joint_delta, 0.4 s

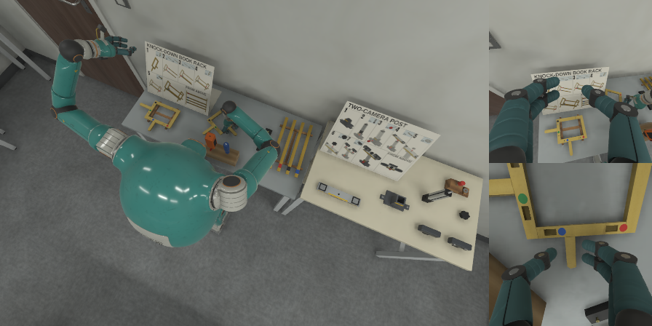R joints 68 26 -64 86 -122 87 -86, 458 -19 31, 4 1 -100, 91 -42 3, 38, tips 0 -30 146, 12 25 147, -12 25 146. L joints 16 78 49 124 -94 89 -69, 417 419 492, 80 -15 -57, -18 -98 0, 33, tips 0 26 145, 12 -24 147, -12 -24 147. Torso joints 464. Base. Camera -111 -350 1295, 30 13 -94, 42 -91 1

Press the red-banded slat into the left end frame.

R496580540585537546571496t500503500i500500500m500500500 L500501499501500500501501t500500500i500500500m500500500 B500500500
